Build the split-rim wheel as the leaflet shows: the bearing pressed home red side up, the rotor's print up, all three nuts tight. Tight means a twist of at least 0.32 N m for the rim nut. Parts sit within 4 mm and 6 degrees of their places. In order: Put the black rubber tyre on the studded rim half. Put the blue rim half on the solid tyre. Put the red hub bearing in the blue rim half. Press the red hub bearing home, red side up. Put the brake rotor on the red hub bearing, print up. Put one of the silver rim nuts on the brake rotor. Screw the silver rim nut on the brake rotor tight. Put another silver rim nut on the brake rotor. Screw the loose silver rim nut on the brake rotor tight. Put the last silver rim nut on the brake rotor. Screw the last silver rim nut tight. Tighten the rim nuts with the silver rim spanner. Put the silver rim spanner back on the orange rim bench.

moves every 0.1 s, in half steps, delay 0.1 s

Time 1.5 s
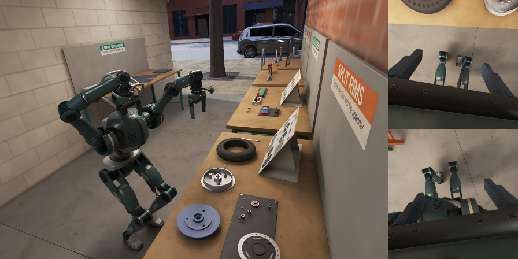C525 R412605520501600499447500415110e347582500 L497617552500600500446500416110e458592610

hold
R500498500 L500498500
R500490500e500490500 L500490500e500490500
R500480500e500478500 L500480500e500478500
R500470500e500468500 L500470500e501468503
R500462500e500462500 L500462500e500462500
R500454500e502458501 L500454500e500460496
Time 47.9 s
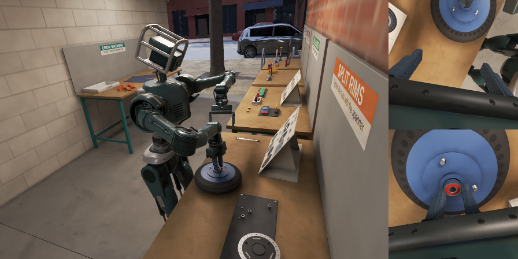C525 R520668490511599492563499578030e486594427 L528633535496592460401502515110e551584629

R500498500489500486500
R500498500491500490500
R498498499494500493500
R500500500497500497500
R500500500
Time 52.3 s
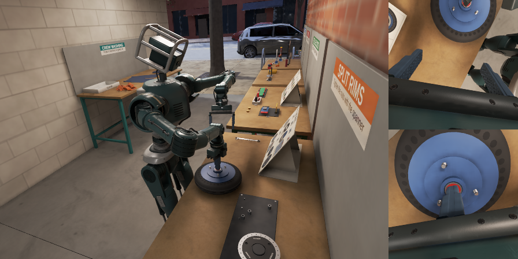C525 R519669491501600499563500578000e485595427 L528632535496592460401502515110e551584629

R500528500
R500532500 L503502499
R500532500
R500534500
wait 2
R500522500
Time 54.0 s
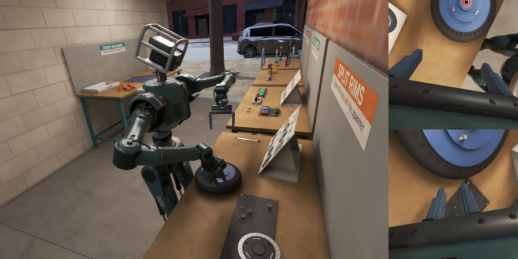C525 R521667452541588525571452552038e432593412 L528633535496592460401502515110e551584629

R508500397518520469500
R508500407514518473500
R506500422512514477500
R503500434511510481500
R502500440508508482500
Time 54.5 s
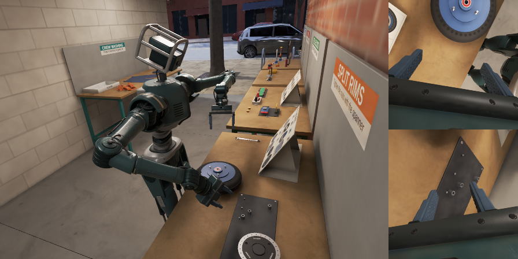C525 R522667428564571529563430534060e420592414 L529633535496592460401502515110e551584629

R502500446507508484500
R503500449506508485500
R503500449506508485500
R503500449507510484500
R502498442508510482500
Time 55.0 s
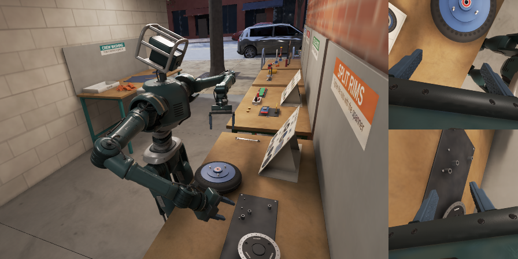C525 R522667414576559527554419524060e419593414 L529633535496592460401502515110e551584629

R501498433509510480500
R501500419509512475500
R500498406509514474500
R499498399508516471500e537530495
R499498403508516471500
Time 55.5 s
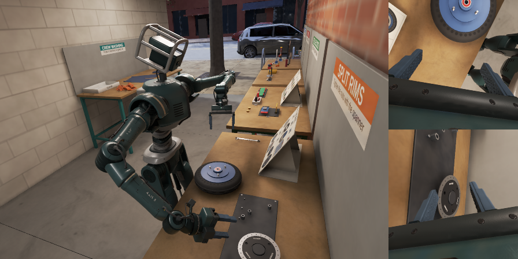C525 R522667391590538522537408511060e425599414 L528633535496592460401502515110e551584629

R499498423506512476500
R498502451504508486500
R499502478 L500500500
R501500494501502498500
hold
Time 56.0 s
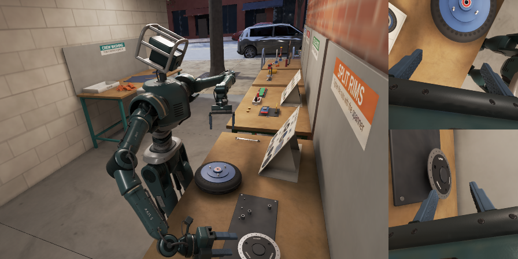C525 R521667380595526518526404506060e431605414 L529633535496592460401502515110e551584629

hold
R502506501
R505514502
R512526503
R515532505
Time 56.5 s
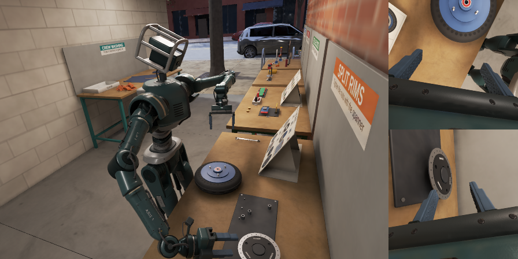C525 R523670380595526518526404506060e433607414 L529633535496592460401502515110e551584629

R522530505
R526522505
R528516506
R528510506
R522506505
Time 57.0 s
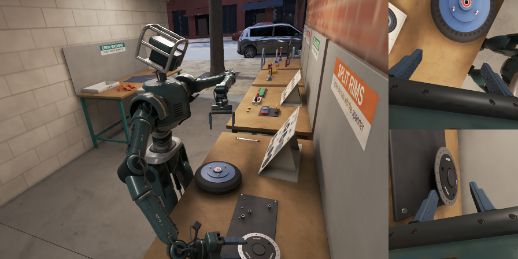C525 R529675381595526518526404506060e440612415 L529633535496592460401502515110e551584629

R514504504
R506502501
hold
hold
R500500500500500500460
R500500500500500500460
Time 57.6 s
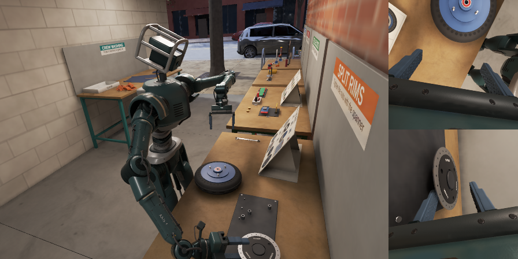C525 R531676382595526518526404506060e441613416 L529633535496592460401502515110e551584629

R500500500500500500460
R500500500500500500460
R500500500500500500460
R500500500500500500467
hold
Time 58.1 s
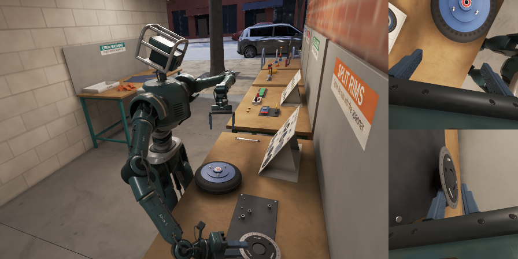C525 R531676382595526518526404506020e441613416 L529633535496592460401502515110e551584629

hold
hold
hold
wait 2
R500492500
R499482502
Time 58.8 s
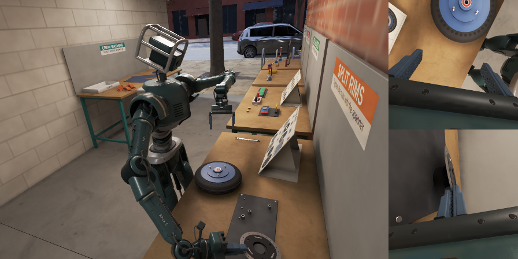C525 R531676382595527518526404506003e441613416 L529633534496592460401502515110e551584629

R498470504
R497462512501500498500
R492462534502500496500
R485466559501498494500
R479474582501498492500
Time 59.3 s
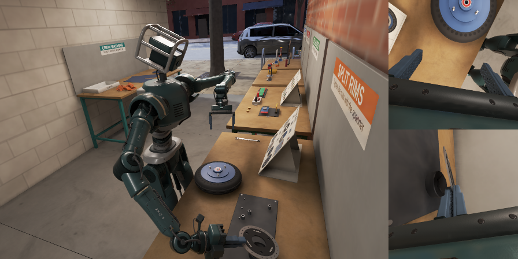C525 R530668387595526517525403506003e431605414 L529633534496592460401502515110e551584629

R474480598501498492500
R474482609501496492500
R473484611501496492500
R473486611504496491500
R473490611503496493500
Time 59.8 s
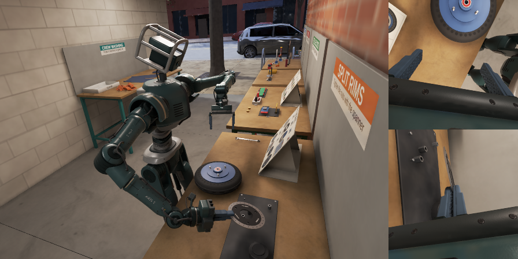C525 R523663414596519519518402505003e419598415 L529633535496592460401502515110e551584629

R473492611501496492500
R471492610501496492500
R471494610502498490500
R473496611502498490500
R473500611501496492500
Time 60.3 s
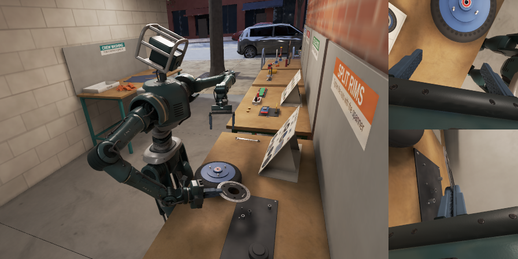C525 R516661444597511521511401503003e417598416 L529633535496592460401502515110e551584629

R471502610500496491500e518530499
R472504608501496492500
R474502609501498492500
R473508606501498492500
R473508600501496492500
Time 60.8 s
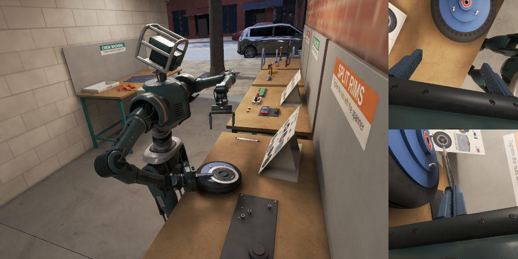C525 R508662473597504523504400502003e422610417 L529633534496592460401502515110e551584629

R479508576501496494500
R487506549
R494504524
R497500507501500498500
hold
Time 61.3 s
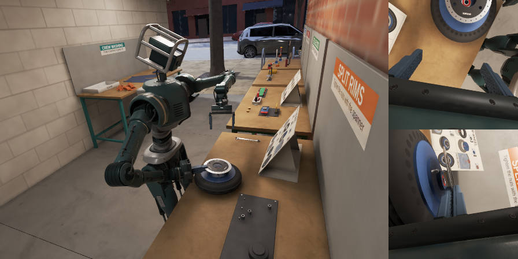C525 R505663488597501525500400502003e424619420 L529633535496592460401502515110e551584629

hold
R502502501
R502506501
R502510501500500500500
R500512500
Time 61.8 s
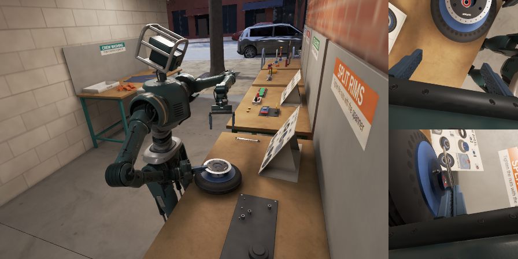C525 R505664488597500525500400502003e425620420 L529633535496592460401502515110e551584629

R500512500
R500514500
R500514500
R500512500500500500500
R500510500
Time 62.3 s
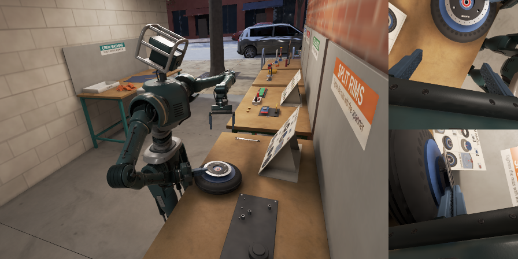C525 R505668488597500525500400501003e426622421 L529633535496592460401502515110e551584629

R500508500
hold
hold
R500498500
R500490500
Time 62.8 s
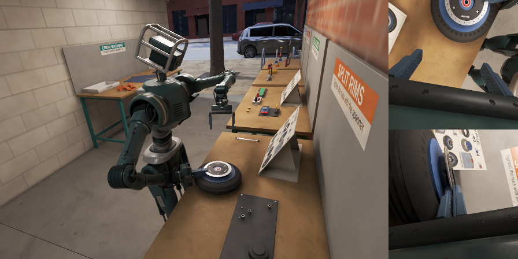C525 R505669488597500525500400502003e426622421 L529633535496592460401502515110e551584629

R500472500
R500456500
R500444500
R502440501
R500450500
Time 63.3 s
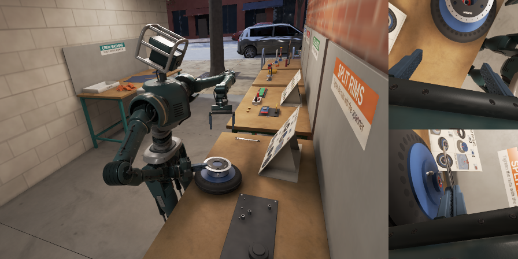C525 R505657488597502525501400502003e422616419 L529633534496592460401502515110e551584629

R500464500
R500480500
hold
hold
hold
R500510500e509506500
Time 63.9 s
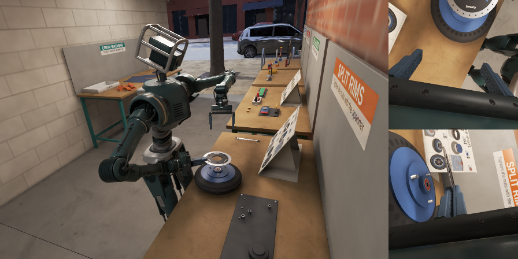C525 R505652488597501525501400502003e421613418 L529633535496592460401502515110e551584629

R500520500e513512501
R502532501
R500542500
R500538500502502501500
R500526500
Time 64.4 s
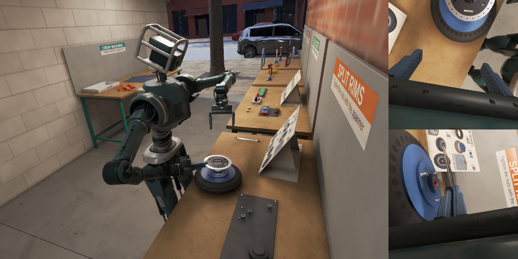C525 R505660488597501525501400502003e424618419 L529633535496592460401502515110e551584629

R500512500500500500500
hold
hold
hold
R500502500
R500506500
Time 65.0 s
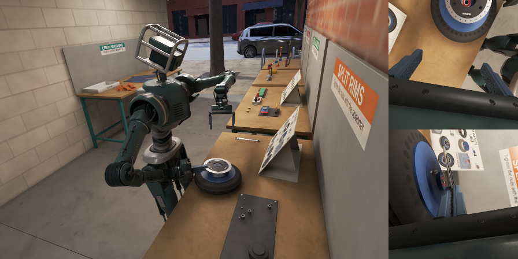C525 R505663488597502524501400501003e425619419 L529633535496592460401502515110e551584629

R500510500
R500514500
R500516500
R500516500
R500516500
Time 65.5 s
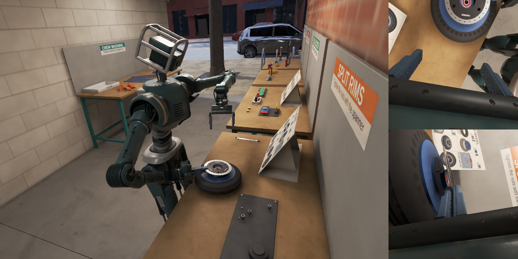C525 R505666488597501524501400501003e425621420 L529633535496592460401502515110e551584629

R500514500
R500510500
R500506500
hold
hold
